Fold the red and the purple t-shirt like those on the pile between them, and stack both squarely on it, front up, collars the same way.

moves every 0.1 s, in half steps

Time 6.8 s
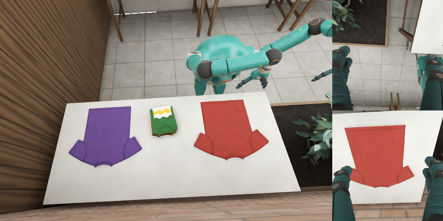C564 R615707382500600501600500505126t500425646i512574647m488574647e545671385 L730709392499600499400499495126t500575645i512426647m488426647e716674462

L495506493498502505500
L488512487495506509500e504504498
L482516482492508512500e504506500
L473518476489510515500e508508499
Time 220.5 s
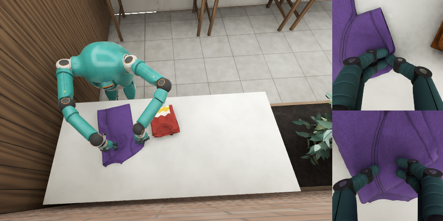C564 R394784310503600500598497522030t500476645i512523646m488522647e341718363 L449786325495600499598505521000t500506643i512493645m488493645e489710388

R495502498 Lt500493497
R490500497 L498502501i500506498
R488500498
R488500498 Lm500506498
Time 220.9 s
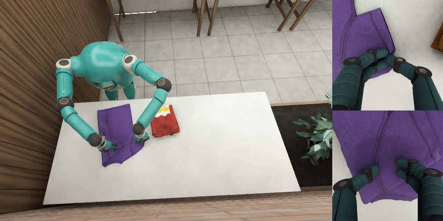C564 R392784310503600501598497522030t500476645i512523646m488523647e339718363 L449786325495600499598505521000t500506643i512493645m488493645e489710388

R488500496
R488500496 Li500507498
R488500496
R488500496 Lm500507497
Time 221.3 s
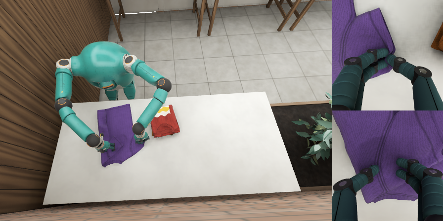C564 R389784309503600501598497522030t500476645i512523646m488523647e336717362 L449786325495600499598505521000t500506643i512493645m488494645e489710388

R488500496 Lt500492497i500507497
R488500496
R488500498e488494498
R490500497e493494499
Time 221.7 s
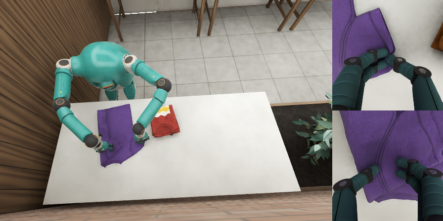C564 R386784309503600501598497522030t500476645i512523646m488523647e334717362 L449786325495600499598505521000t500506643i512493645m488494645e489710388

R493500499e493496499 Le500492500
Re496494502
hold
hold
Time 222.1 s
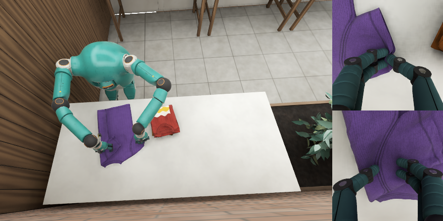C564 R386784309503600501598497522030t500476645i512523646m488523647e333716362 L449786325495600499598505521000t500506643i512493645m488494645e489709388

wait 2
R497500499
R495500498
R495500498
R495500498
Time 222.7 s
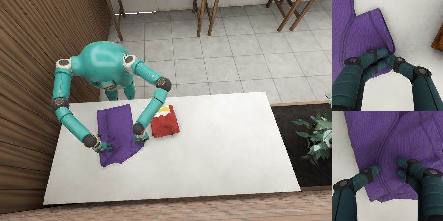C564 R385784309503600501598497521030t500476645i512523646m488523647e333716362 L449786325495600499598505521000t500506643i512493645m488494645e489709388

R496494500500498500500
R498486501498496501500
R499476503499496503500
R499470503500496504500
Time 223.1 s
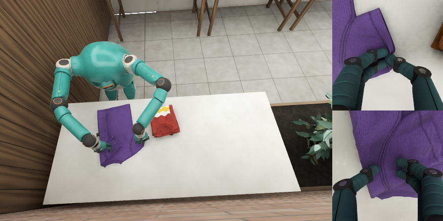C564 R384781309502600500597498524030t500476645i512523646m488523647e332714362 L449786325495600499598505521000t500506643i512493645m488494645e489709388

R499470503499496503500
R500474504499494503500
R499478507501486502500
R500482511501476502500
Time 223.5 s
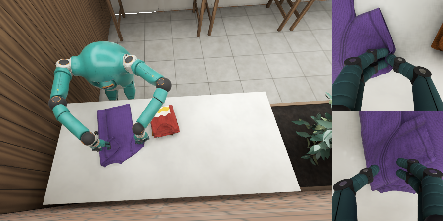C564 R384775310500600500595500530030t500476645i512523646m488523647e332711362 L449786325495600499598505521000t500506643i512493645m488494645e489709388

R500484515500472500500
R500486522500472500500
R500486526500474500500
R501486530500474500500
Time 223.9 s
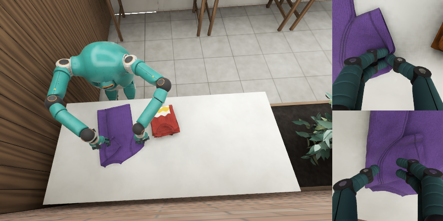C564 R384772314500600500587500549030t500476645i512523646m488523647e327708362 L449786325495600499598505521000t500506643i512493645m488494645e489709388

R501486534500472500500e479476502
R502488536500472500500
R500490537500472500500
R501490539500472500500
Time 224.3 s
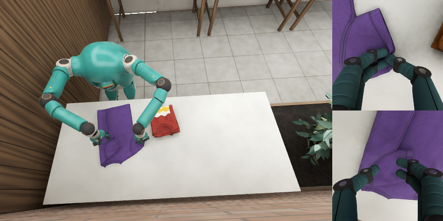C564 R384770322500600499575500566030t500476645i512523646m488523647e322703362 L449786325495600499598505521000t500506643i512493645m488494645e489709388

R501492539502474499500
R502494538502474499500
R502496536501472502500
R501496534501472502500
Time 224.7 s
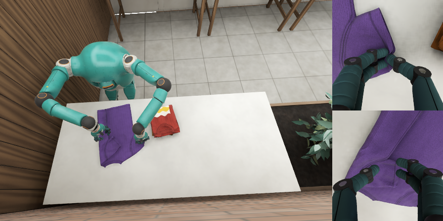C564 R384768331500600500560500580030t500476645i512523646m488523647e318702363 L449786325495600499598505521000t500506643i512493645m488494645e489709388

R503498533500470500500
R505500533500468500500e493490503
R505502533500468500500
R505500533500468500500
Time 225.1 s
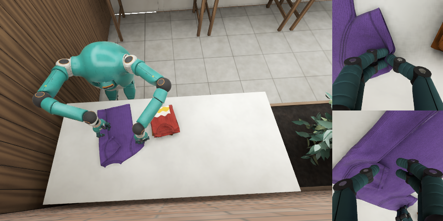C564 R385768338500600499539501592030t500476645i512523646m488523647e316700363 L449786326495600499598505521000t500506643i512493645m488494645e489709388

R507500534500468500500
R507500534501466502500
R509502533501466502500
R509502533500468500500
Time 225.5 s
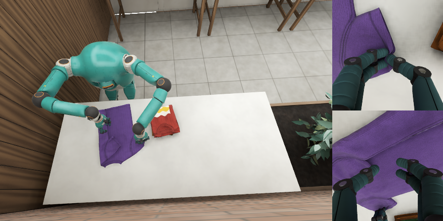C564 R386768346500600499515501599030t500476645i512523646m488523647e315700363 L449786326495600499598505521000t500506643i512493645m488494645e489709388

R510502535502468499500
R512500534502468499500e505494502
R512500534500466500500
R512500534500466500500
